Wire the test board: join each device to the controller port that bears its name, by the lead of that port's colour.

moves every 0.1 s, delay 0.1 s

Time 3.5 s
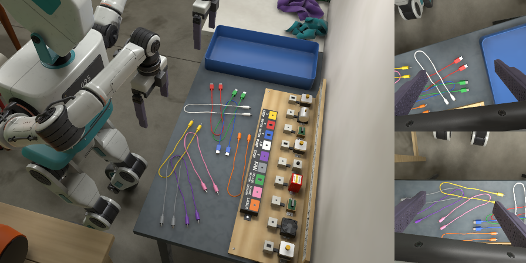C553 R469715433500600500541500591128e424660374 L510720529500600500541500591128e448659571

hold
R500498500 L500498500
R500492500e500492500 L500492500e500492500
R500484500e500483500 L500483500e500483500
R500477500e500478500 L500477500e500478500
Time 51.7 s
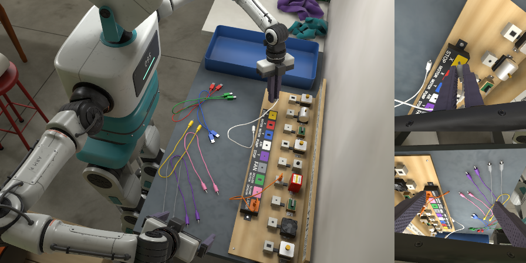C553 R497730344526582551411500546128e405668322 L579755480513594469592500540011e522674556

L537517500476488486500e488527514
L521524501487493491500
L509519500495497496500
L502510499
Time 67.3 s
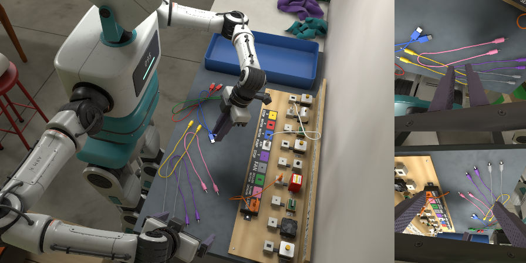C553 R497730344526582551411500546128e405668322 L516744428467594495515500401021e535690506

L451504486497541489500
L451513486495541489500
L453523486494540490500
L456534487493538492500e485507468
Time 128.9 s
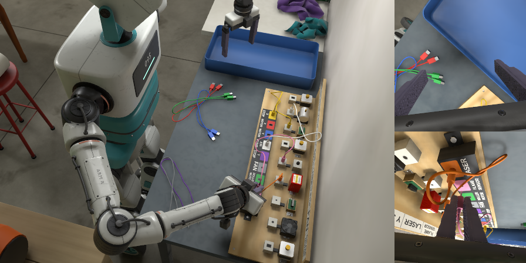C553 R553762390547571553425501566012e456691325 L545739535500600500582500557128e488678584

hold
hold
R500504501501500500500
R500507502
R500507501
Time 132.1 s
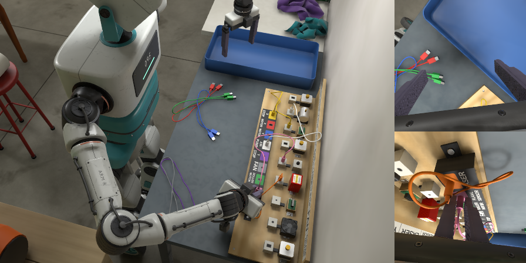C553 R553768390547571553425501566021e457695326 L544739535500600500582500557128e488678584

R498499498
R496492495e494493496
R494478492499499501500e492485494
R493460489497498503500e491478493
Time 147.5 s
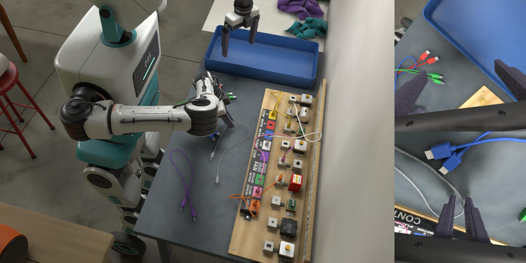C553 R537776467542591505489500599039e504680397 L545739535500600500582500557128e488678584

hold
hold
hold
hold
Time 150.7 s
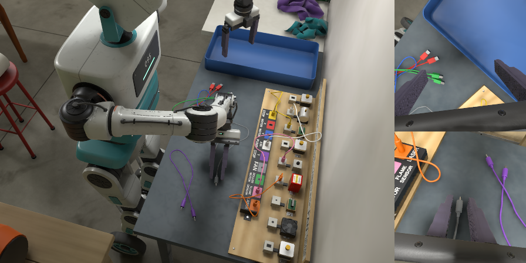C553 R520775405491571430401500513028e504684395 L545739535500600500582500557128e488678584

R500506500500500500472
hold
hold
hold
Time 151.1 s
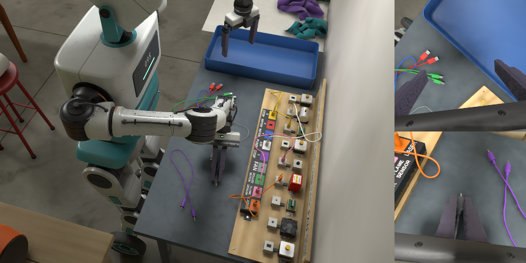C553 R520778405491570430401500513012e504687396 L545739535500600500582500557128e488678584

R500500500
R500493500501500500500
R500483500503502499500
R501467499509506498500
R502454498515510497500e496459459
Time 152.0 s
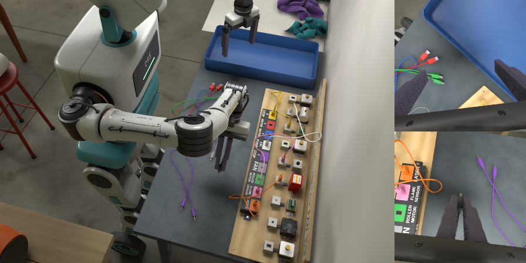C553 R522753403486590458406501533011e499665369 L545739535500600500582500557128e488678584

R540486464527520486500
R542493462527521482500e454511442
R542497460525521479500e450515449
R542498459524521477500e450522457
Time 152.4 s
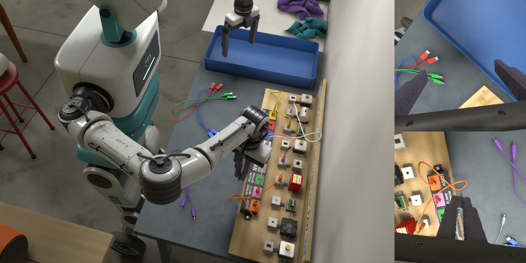C553 R541744386505600506423500564011e475668336 L545739535500600500582500557128e488678584

R543501458522521475500e451525465
R542507459520521474500e457527474
R533526467516519475500e465530483
R521543477512517478500
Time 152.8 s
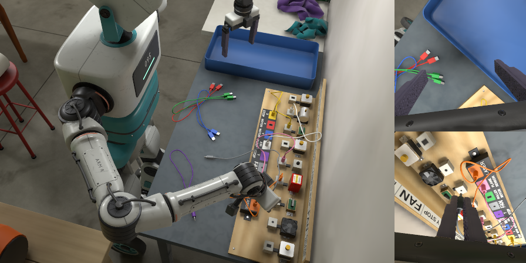C553 R558745370541587528444500583011e460677326 L545739535500600500582500557128e488678584

R509543490507511486500
R501533499503504493500
R499521502
R499512502
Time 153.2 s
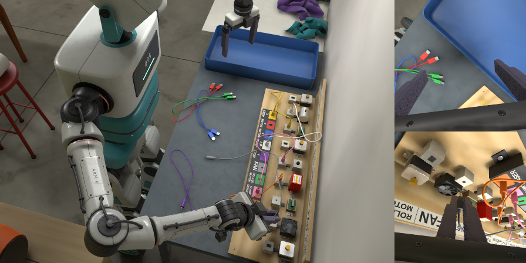C553 R563761363565571528459500591011e452687323 L545739535500600500582500557128e488678584

hold
hold
hold
hold
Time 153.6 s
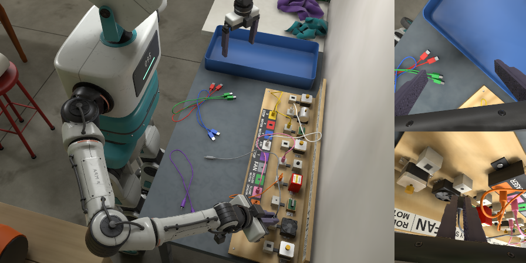C553 R563764364565571528459501591011e453689323 L545739535500600500582500557128e488678584

R500505501
R500509501501501500500
R500509500
R499508500500500500500
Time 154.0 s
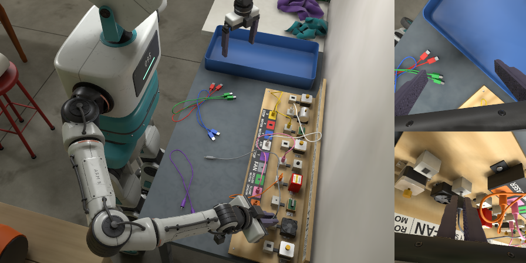C553 R563767364565571528460500592011e453690324 L545739535500600500582500557128e488678584

R498509500
R497512499499500502500
R496516499
R496517498499500504500
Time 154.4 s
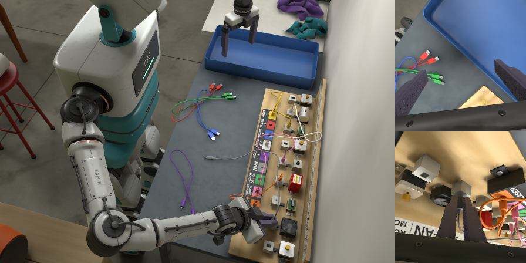C553 R563769364566570528460500592011e453691324 L544739535500600500582500557128e488678584

R495519498
R494520497
R493521497498500505500
R494520498
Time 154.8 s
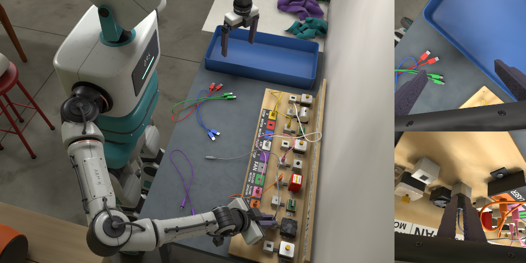C553 R563769364566569529460500592011e453692324 L544739535501600500582499557128e488678584

R497512499499500504500e504497501
R500504500500500502500
R500502501
hold
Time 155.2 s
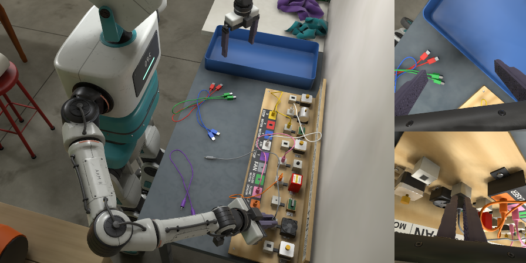C553 R563769364566570529460500592011e454691324 L544739535500600500582500557128e488678584

hold
R500502500
hold
hold
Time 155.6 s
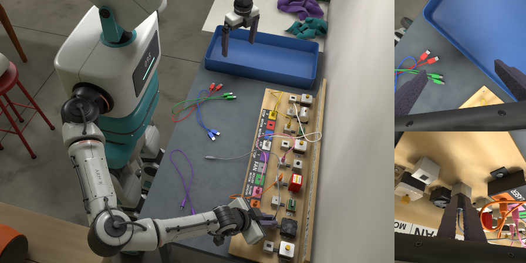C553 R563769364565570528460500592011e454690324 L545739535500600500582500557128e488678584

R500502500500500501510
hold
hold
hold
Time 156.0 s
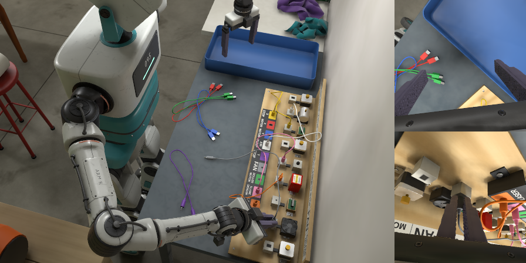C553 R563769364565570529460500592011e454690324 L545739535500600500582500557128e488678584

hold
hold
R499499500
R497493499
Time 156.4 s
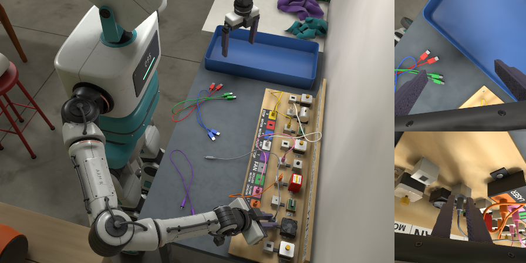C553 R563770364565571529460500592021e454690324 L545739535500600500582500557128e488678584

R493485497
R490470496499501502500
R489457497497502506507
R487453508495503513500
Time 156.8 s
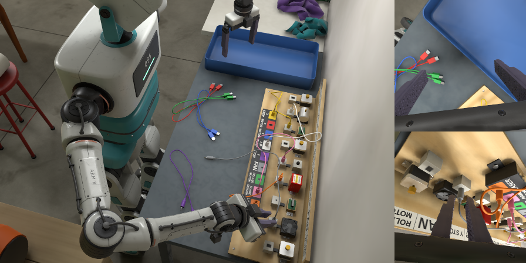C553 R559760362563573527461500592021e450687322 L545739535500600500582500557128e488678584

R485456521493505520500e522469507 Le500500501
R478472537491507525500e540469516
R469490548490508529500e553472527
R466498551490509532500e560476538
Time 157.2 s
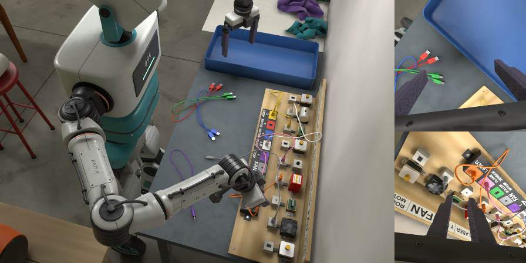C553 R551745374539591513469499595028e458675325 L545739535500600500582500557128e488678584

R465500551491510534500e562480549
R465501553492510535500
R465502553493509535500
R466507553495509534500
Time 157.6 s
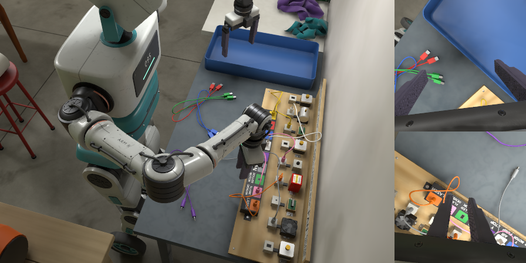C553 R536745397489599498485500599028e484667345 L545739535500600501582499557128e488678584

R467514551497509533500
R470528545498508531500
R475540538499507527500
R479543532500506520500
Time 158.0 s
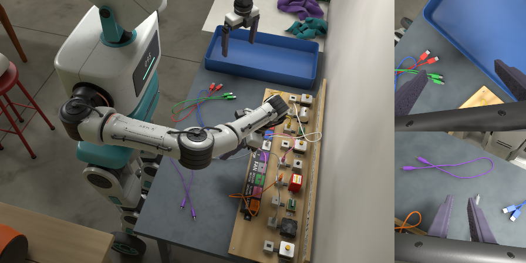C553 R522754419443582498497500600028e501679373 L545739535500600501582499557128e488678584

R483539527500504513500
R489529518500502506500e499522526
R494518511
R498508505
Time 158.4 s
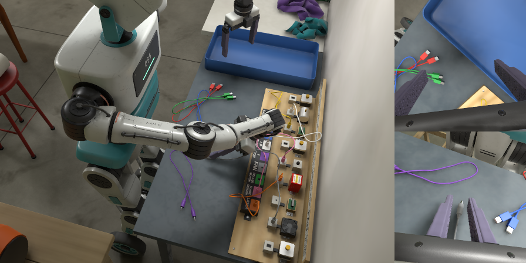C553 R515769429429570501502501600028e502696391 L545739535500600500582500557128e488678584

hold
R501501499
hold
R500501500500501500500
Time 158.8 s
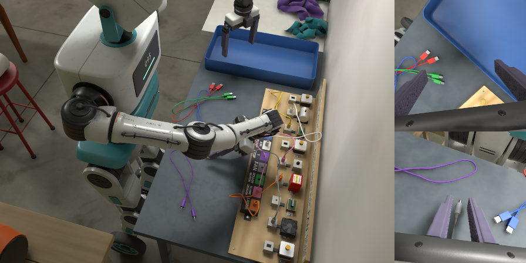C553 R514770430429571501502500600028e502697391 L545739535500600500582500557128e488678584

R500508500500504500500
R500515499501507500500
R500517499501506500500
R500516500500502500490
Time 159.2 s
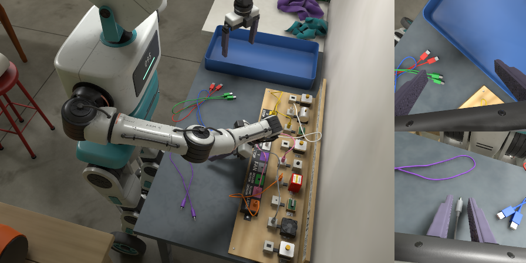C553 R514774429429571507509500600028e502699390 L545739535500600500582500557128e488678584

R500511501
R500506500500500499472
hold
hold
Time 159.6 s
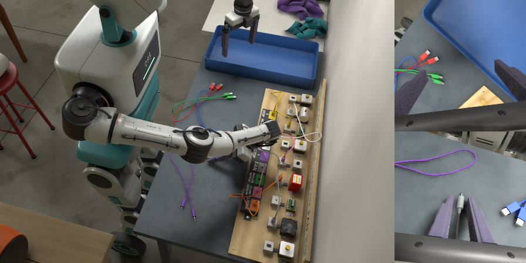C553 R514778429430571507510500599014e501702391 L545739535500600500582500557128e488678584

hold
R500501502
R503495501500499498500
R507487499500497495500
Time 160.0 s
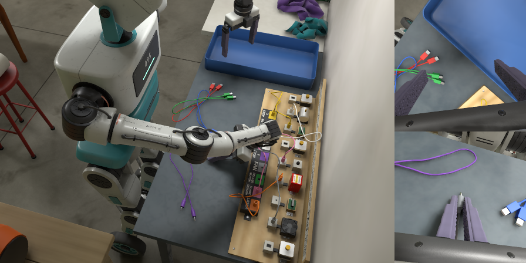C553 R515778429430571507510500599012e501702391 L545739535500600500582500557128e488678584

R513474497499492488500
R517463496500488480500e505453471
R520460496502484473500e501444466
R520460495504481470500
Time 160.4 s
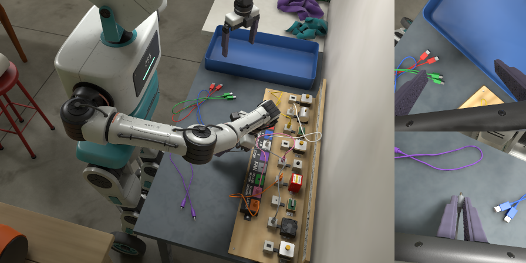C553 R521765428449586498495500600012e503689382 L545739535500600500582500557128e488678584

R524465494507479467500
R529472491510478464500
R533482489514477464500
R535491487517476465500
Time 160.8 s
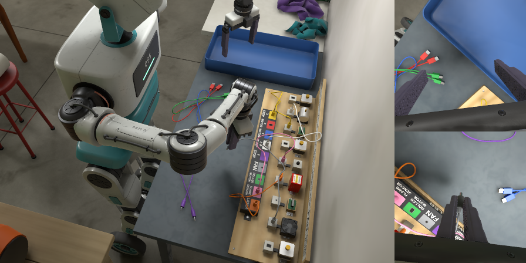C553 R533751424502600502463499593012e497669363 L545739535500600500582500557128e488679584

R537498486521476467500e455519438
R539504486523477470500e451532444
R532520486521481475500e459542462
R521539489517486482500e473542480
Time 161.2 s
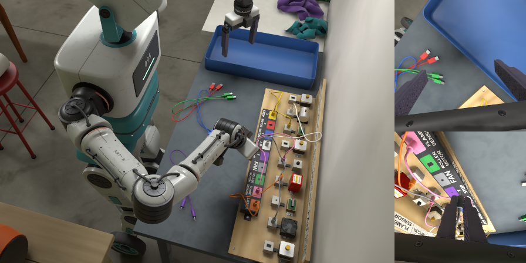C553 R550751418540583539432499573012e478676338 L545739535500600500582500557128e488678584

R518538492510492489500
R521523492504498495500
R518510495
R511503497
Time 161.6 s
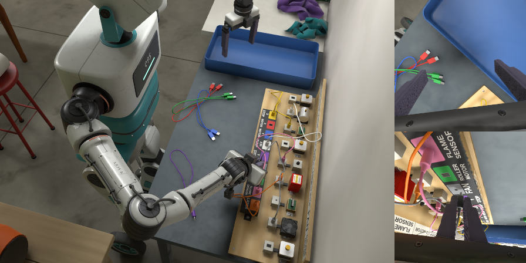C553 R558764415546570554424500565012e472690333 L545739535500600500582500557128e488678584

R505501498
hold
hold
R500501501
R500503501499500500500
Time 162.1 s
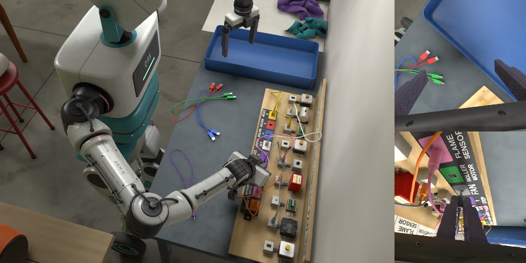C553 R560765414546570554425500566012e473691335 L545739535500600500582500557128e488678584

R500506500
R500507499
R499509498499500501500
R498512497
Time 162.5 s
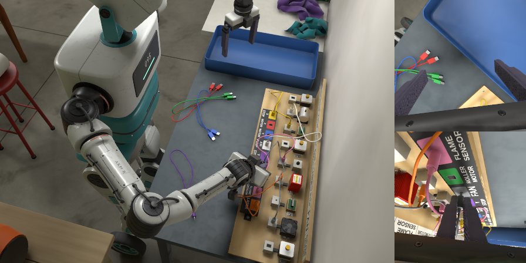C553 R560766414547570553424501566012e473692335 L545739535500600500582500557128e488678584

R497517497498500502500
R496521496498501503500
R496521496497501504500
R496520495
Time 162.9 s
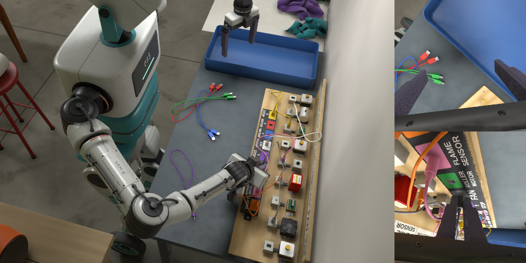C553 R560768414547570553425501566012e473693335 L544739535500600500582500557128e488678584

R496521495
R496519495
R498511498498500503500
R500504500499500502500
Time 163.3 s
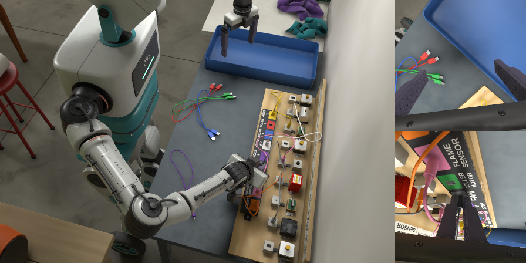C553 R560768414548570554425501566012e473694335 L544739535501600500582499557128e488678584

R501502500e504495502
hold
R501501500
hold
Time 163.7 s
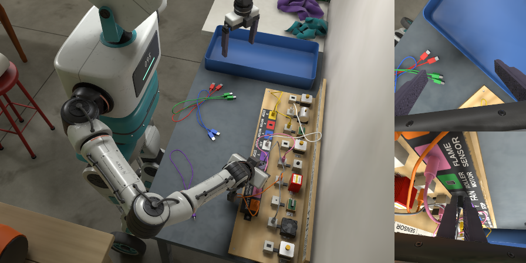C553 R560768414546571553425500566012e474692335 L544739535500600500582500557128e488678584

R500501500500500500510
R500502500500500500509
hold
hold
hold
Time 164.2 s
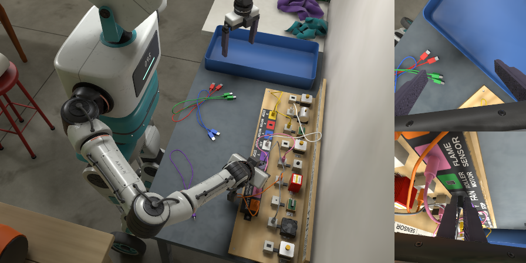C553 R560768414547571553425500566017e474692335 L545739535500600500582500557128e488678584

hold
R500498500
R497492497
R495484493499500501500
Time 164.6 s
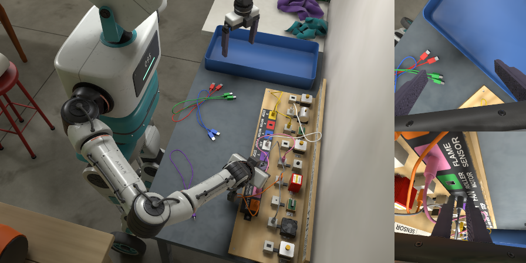C553 R560768414546571553425500566021e474692335 L545739535500600500582500557128e488678584

R493468491497498503500
R491455491493494506507
R481455486485489511500e504462501 Le500500501
R468462481477483515500e511458508
